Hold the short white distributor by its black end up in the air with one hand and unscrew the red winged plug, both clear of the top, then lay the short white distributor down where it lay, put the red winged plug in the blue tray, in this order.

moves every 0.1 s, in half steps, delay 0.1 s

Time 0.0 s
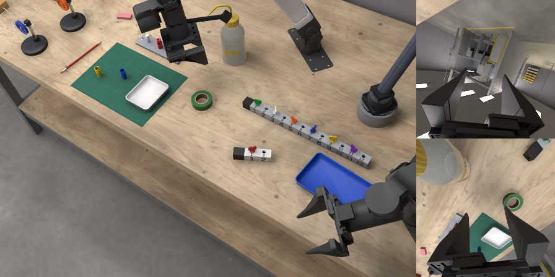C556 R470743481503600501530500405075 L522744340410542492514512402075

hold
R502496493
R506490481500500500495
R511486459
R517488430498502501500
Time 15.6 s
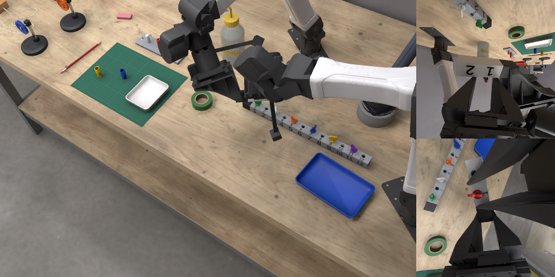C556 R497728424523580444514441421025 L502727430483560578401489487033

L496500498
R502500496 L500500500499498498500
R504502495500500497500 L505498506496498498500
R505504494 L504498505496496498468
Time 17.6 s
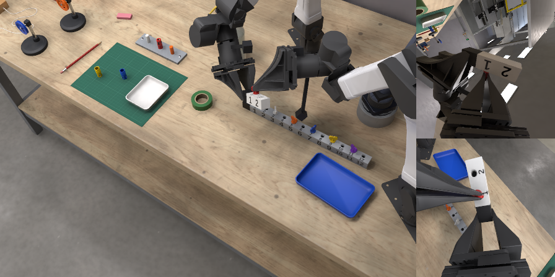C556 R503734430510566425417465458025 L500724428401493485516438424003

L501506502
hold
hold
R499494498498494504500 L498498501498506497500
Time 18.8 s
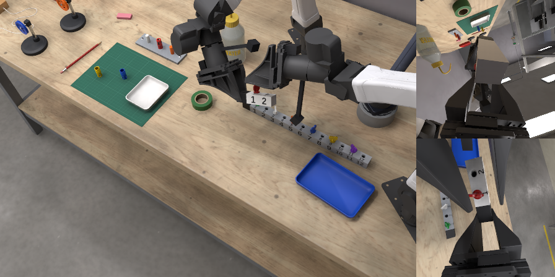C556 R499732427520572434461444427025 L498724430419537546441447439033

R494486482501438542500 L526510505503580428500
R499486486501450532500 L524504502503564440500
R500488490501466522500 L519502498503542458500
R501494494500480513500 L509498498504522475468
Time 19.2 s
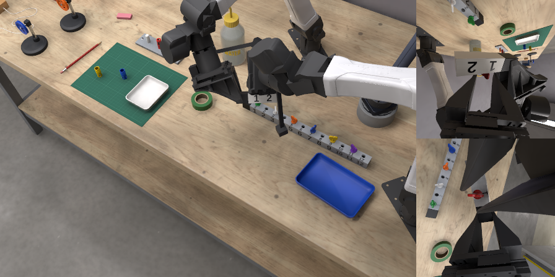C556 R497729424523579443507440420025 L502726431473561575404482480033

R502496496 L501496502503510490500
L498496504
hold
R499498498499504496500 L496500501501494504500
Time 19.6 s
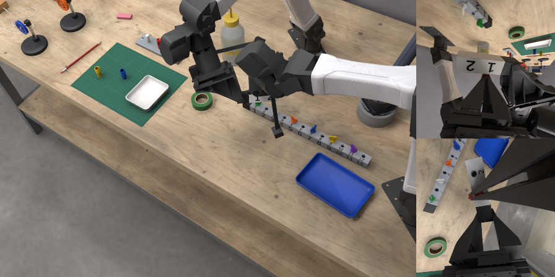C556 R498729424524580445514441421025 L503726431483562577401489487003

R500498500498512491500 L494500499501484512500
R505502504497524480500 L492502496498468527500
R509506508497540470500 L490502493497450542500
R512506513495552461500 L486498491496430558500
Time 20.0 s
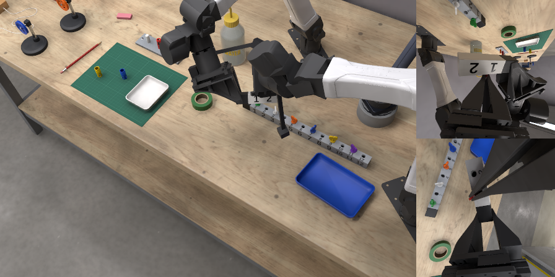C556 R497730425523578442501440420025 L502727431465560572406479472003

R518506517495562454500 L483492490497416570500
R522506519496566448500 L483490490497410575500
R525506516497570447500 L487488490496408578500
R528506514497566450500 L494486492497410572500
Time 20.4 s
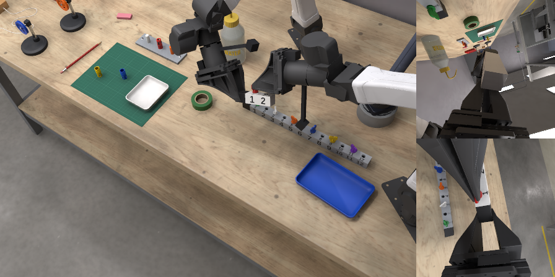C556 R499732429518570431450446432025 L500727429412532535453443433003

R528508511498558454500 L502486499498418564500
R526510508498544461500 L507492502500434550500
R521508504498532474500 L507500502500454533500
R514504502499518486500 L506506501498476517530
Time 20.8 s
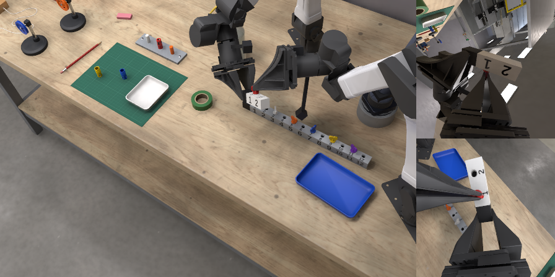C556 R503734431510566425416465458025 L500724428402493484517438424003

L502508503495490506500
hold
hold
R502494499498496504500 L499496498500504497500
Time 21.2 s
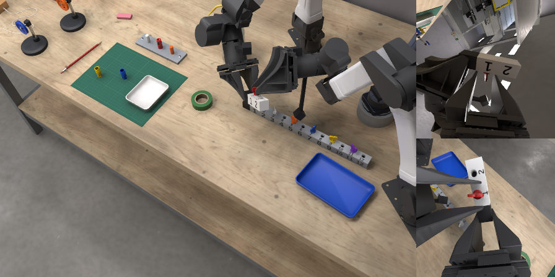C556 R504735431509566425413469463025 L500726428403489477525437426033

R498494497497488510500 L496496498501514492500
R492490493498474517500 L496494498500534480500
R484488489498460527500 L496494495503552465500
R480486487499446538500 L499500496503568448500
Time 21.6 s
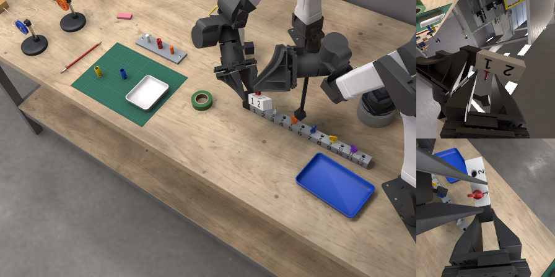C556 R503735431512567426420463453025 L499726429400498493507435425033

R481486484499436546500 L504504502505580434500
R481484482502432549500 L511516504502590423500
R487484480502432549500 L518520507500592420500
R493484480501434544500 L524520505499588423500
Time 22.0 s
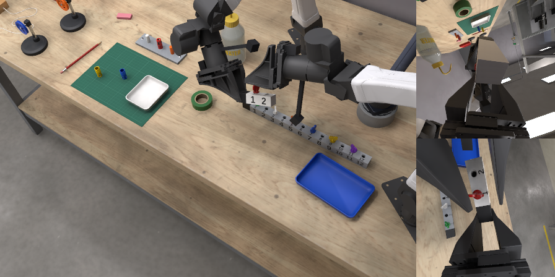C556 R499732427520572434462444427025 L498725430420538546440448439033

R493484480500440540500 L525508506503578430500
R495484484501450532500 L523504500503562440500
R497486490501466524500 L519510496501542454500
R501492494501480514500 L510504497502524473500
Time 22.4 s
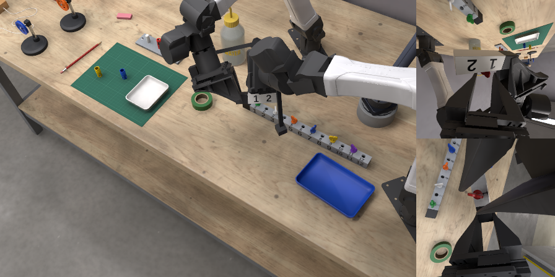C556 R497730424524579443507440420025 L502726432473561575404481480033

R502496496
hold
hold
L497498502501500502468
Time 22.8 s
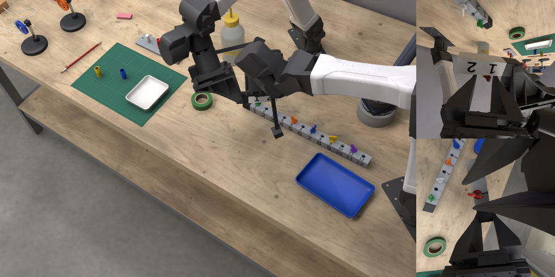C556 R497729424523580445515441421025 L503727431483562577401490487033

hold
hold
hold
R500500497499500498500 L500500500
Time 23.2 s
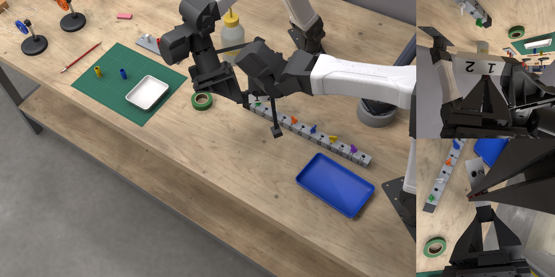C556 R497729424523580445514441421025 L503726432482562577402489487003

R500498500498508494500 L500500500499492506500
R504498502498516487500 L500500500500480513500
R507502510498532474500 L494500495498458531500
R509504516496546465500 L487500492496438551500
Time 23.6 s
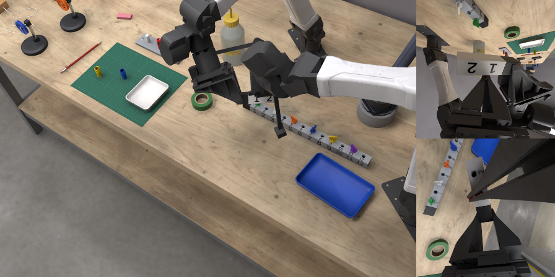C556 R497729424523578443506440420025 L502727431472561574404484477003

R513506520497558457500 L484496489495422566500
R516508521497566452500 L482492486495412574500
R520510520496568448500 L486490485496406578500
R524510519496568448500 L493492488495406576500
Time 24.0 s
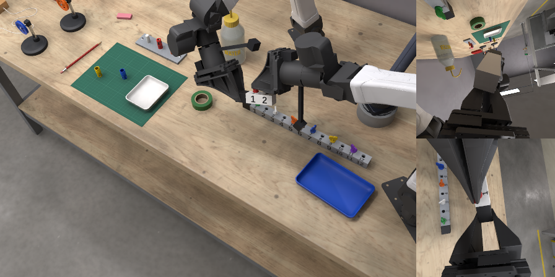C556 R498732428519571433458444429025 L500727430418537543443447437003

R524510515498562451500 L498490491497410570500
R523510510499554458500 L505488496499424558500
R519508506499540468500 L508496501499444541500
R512506503500526480500 L510504503498464524530
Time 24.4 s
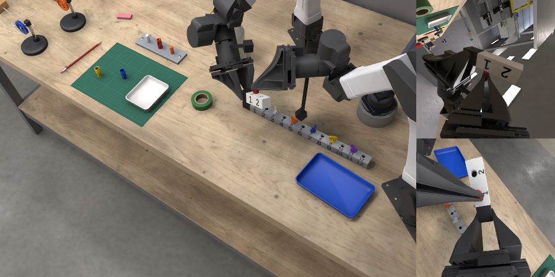C556 R502734431511566426419462455025 L499724428401495488513437423003

R506502501500514490500 L506510501496482511500
hold
hold
R502494499497498502500
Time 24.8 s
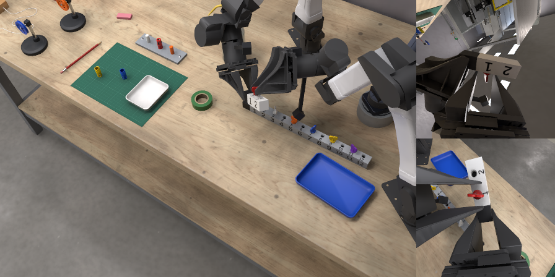C556 R503735431509566425413469462025 L500726428404488477526438426033

R498492497498492507500 L498494501501510494500
R496490495497482512500 L497494500500522487500
R491488492498466521500 L500490497501542472500
R487486490498452531500 L498494497503560455500
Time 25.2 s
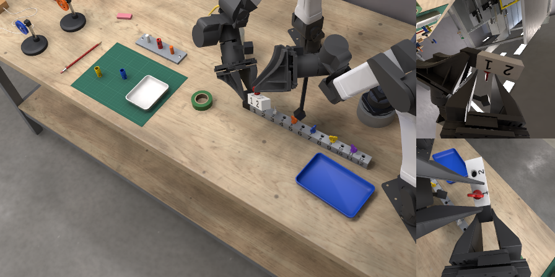C556 R503735431511566426418464456025 L499726429401494487514435425033

R481484484499440541500 L500500497504578439500
R481484482501434547500 L507506502505586426500
R483484480502432549500 L516520505500592420500
R487484480501432547500 L522524506499592418500
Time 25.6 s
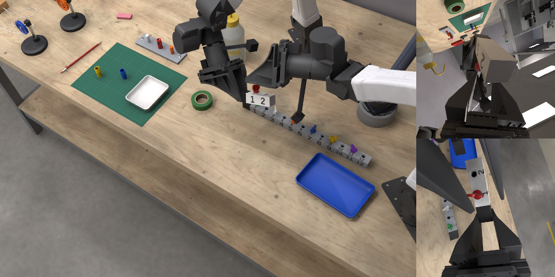C556 R499732428519572433456445429025 L498724430414532539449444434033

R491484482500436543500 L525518504501586424500
R495486484501444537500 L524504502505572434500
R500488487500458527500 L519500498504552449500
R501490492500474517500 L512496499505534466468
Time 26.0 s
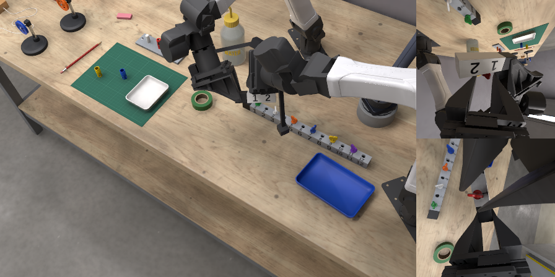C556 R497730425523578442505440420025 L502727432470560574405480478033

R502494496502488509500 L504496499502516483500
L501496502502506493500
R499498496500498500500
R500500497499500498500 L501500504502500499500
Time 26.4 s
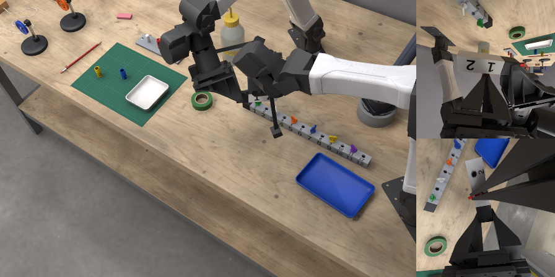C556 R497729424523580445515441421025 L503726431484562577401490487003

R500498497498508494500 L500500503500490507500
R503500500496518488500 L496502501500478517500
R506502505496532475500 L492500496499458536500
R508504511496546465500 L486498495497438552500
